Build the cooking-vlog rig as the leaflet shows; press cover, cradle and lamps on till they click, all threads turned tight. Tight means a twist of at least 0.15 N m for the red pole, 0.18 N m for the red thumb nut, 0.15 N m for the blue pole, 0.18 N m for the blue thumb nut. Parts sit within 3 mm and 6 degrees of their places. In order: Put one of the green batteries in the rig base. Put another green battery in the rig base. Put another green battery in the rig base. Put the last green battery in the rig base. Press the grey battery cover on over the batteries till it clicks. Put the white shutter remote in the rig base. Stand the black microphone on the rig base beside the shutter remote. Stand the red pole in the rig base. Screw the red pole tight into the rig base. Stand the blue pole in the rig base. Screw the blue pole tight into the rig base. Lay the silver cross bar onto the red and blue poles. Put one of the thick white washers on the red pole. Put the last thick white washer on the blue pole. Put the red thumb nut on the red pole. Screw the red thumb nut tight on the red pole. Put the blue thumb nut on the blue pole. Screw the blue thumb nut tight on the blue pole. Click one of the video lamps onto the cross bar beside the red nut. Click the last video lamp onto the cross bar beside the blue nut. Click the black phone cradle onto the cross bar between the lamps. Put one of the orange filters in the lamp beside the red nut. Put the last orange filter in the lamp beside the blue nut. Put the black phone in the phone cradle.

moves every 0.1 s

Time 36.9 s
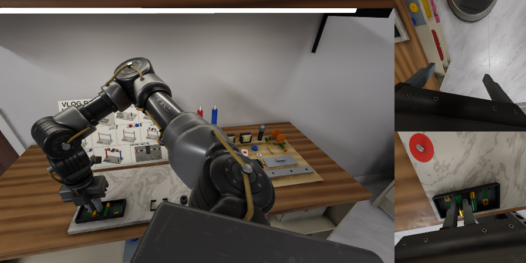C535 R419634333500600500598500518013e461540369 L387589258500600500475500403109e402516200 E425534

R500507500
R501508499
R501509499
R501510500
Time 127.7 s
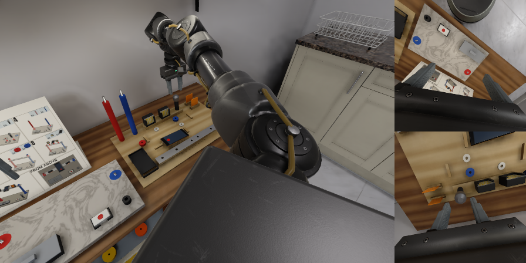C546 R474620436500600500424500435046e497543379 L397585286500600500454500411109e399511225 E438545

hold
hold
hold
hold
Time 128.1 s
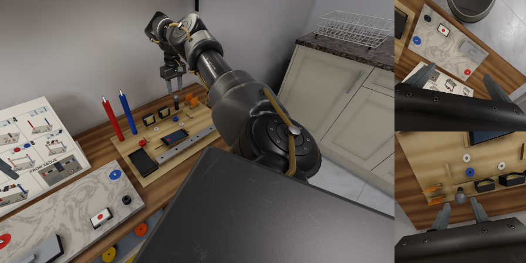C546 R474619436500600500424500435046e498543379 L397584286500600500454500411109e399511225 E438545

hold
R500501500
hold
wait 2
R501508499
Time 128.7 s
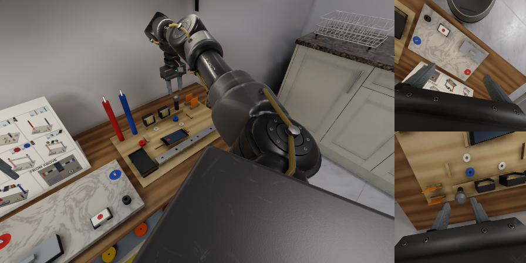C546 R474620436500600500424500435046e498543379 L397584286500600500454500411109e399511225 E438545

R501517499
R501525499
R499525500
R499521500
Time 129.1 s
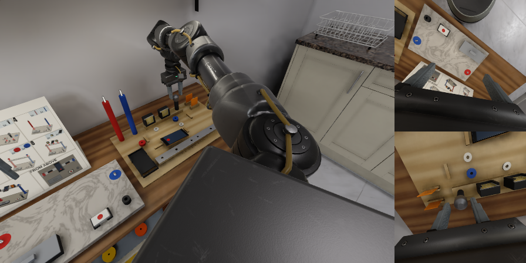C546 R474627436500600500424500435046e499547380 L397584286500600500454500411109e399511225 E438545

R499514500
hold
hold
hold
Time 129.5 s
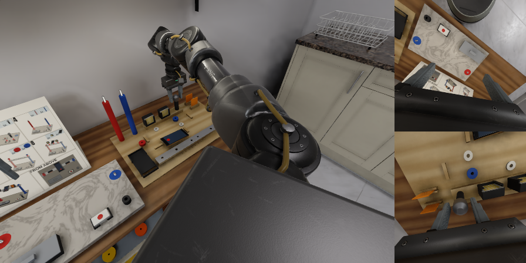C546 R474631436500600500424500435046e498550380 L397584286500600500454500411109e399511225 E438545

R500500500500500500479
hold
hold
hold
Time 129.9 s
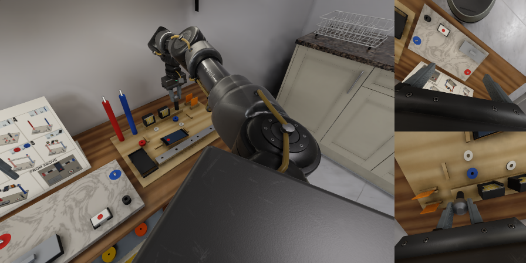C546 R474631436500600500424500435030e498550380 L397584286500600500454500411109e399511225 E438545

hold
hold
R500499499500500500493
R500499499500500500504
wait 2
R500500500
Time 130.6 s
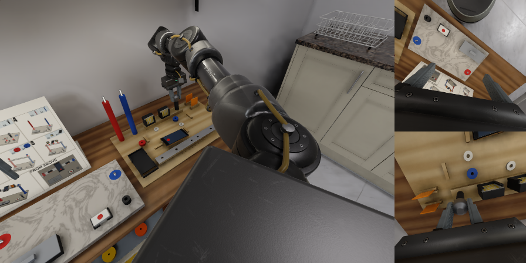C546 R474631436500600500424500435030e498550380 L397584286500600500454500411109e399511225 E438545

hold
hold
hold
R501491500
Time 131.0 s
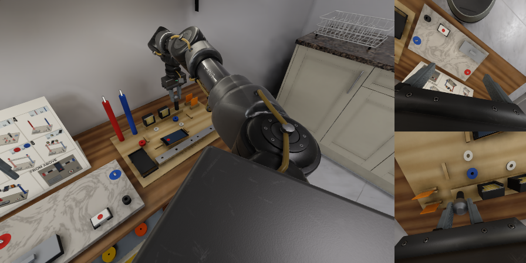C546 R474631436500600500424500435030e498550380 L397584286500600500454500411109e399511225 E438545

R501483498500499500500
R502478489500495501500
R502481478500490502500
R503484468501485504500
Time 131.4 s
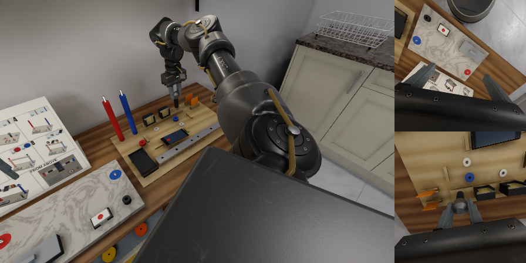C546 R474624431498600500430499429030e507544382 L397584286500600500454500411109e399511225 E438545

R503487463501483504500
R500490458501482504500
R495492455501483503500e539493500
R489494451501486501500e523492499
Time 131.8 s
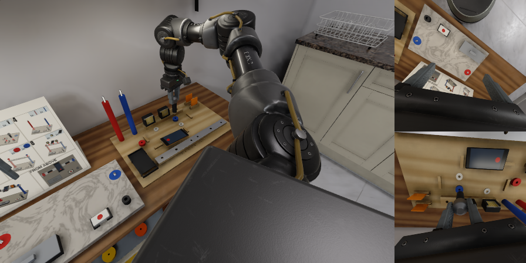C546 R474620416493600502448498415030e528540383 L397584286500600500454500411109e399511225 E438545

R485495446500488499500e509493499
R482496444499489499500e500494499
R481497444499489499500e493494499
R480497444499489498500e485487498
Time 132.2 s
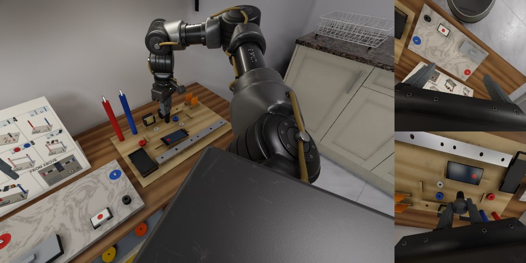C546 R467619395494600502461499408030e530538383 L397584286500600500454500411109e399511225 E438545

R479496444500490498500e480487498
R479496444500490498500e475487497
R480497444499490498500e473490497
R481499444499489498500e469490496
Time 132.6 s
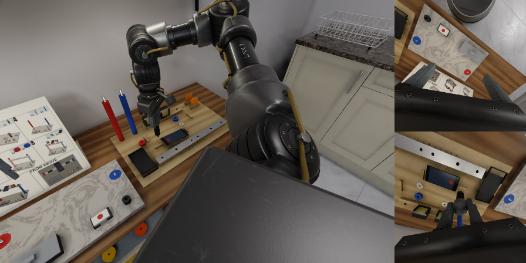C546 R460617374496600502473500404030e521533382 L397584286500600500454500411109e399512225 E438545

R482500443499489498500e464491494
R482502443499488499500e464491493
R483503442499488499500
R484505444500487499500
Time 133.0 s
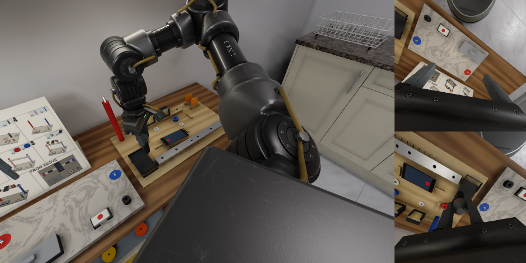C546 R453618353498600501489501401030e508529379 L397584286500600500454500411109e399512225 E438545

R484505444500487499500
R484506444499487499500
R485506443499488499500e450496478
R485506443499488499500
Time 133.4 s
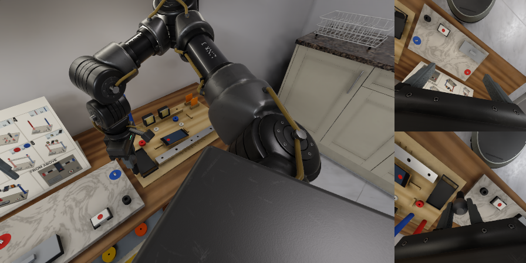C546 R447621331499600501506501400030e489528373 L397584286500600500454500411109e399511225 E438545

R486505444500488499500
R487504453500490499500
R490504463500492499500
R494502479499495500500
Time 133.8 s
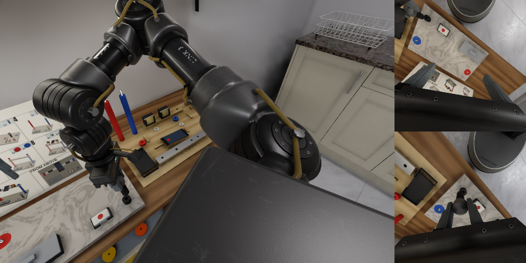C546 R443622316500600501517501401030e472528363 L397584286500600500454500411109e399511225 E438545

R498501491
hold
hold
hold
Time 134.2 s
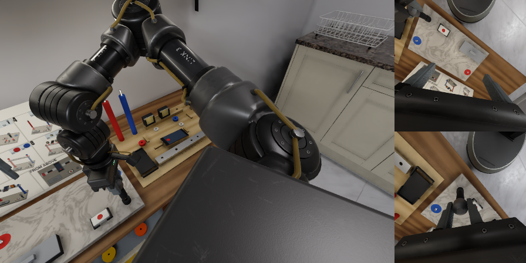C546 R443622313500600500519500402030e470528361 L397584286500600500454500411109e399511225 E438545

hold
hold
R500500500
R499501500
R499503500
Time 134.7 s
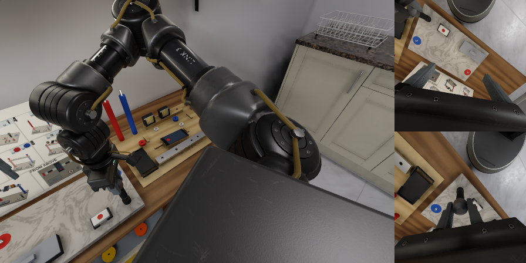C546 R443622313500600500519500402030e470528361 L397584286500600500454500411109e399511225 E438545

R499505500
R500506500
R500506500
R501506500
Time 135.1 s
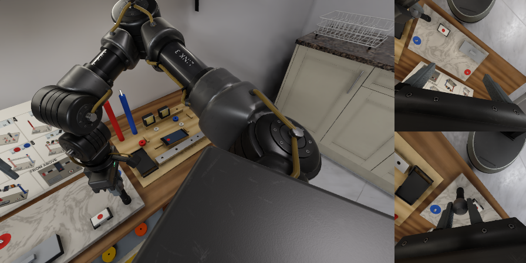C546 R442625313500600500519500402030e470530361 L397584286500600500454500411109e399511225 E438545

R500506500
R500506500
R500506499
R500506499
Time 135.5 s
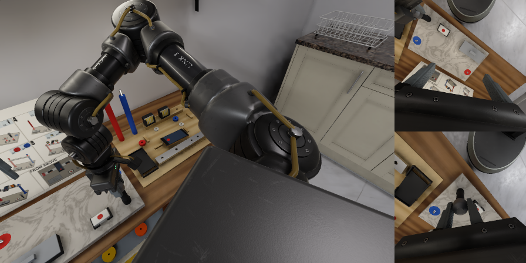C546 R442627313500600500519500402030e469532362 L397584286500600500454500411109e399511225 E438545

R500506500
R500504500
hold
hold
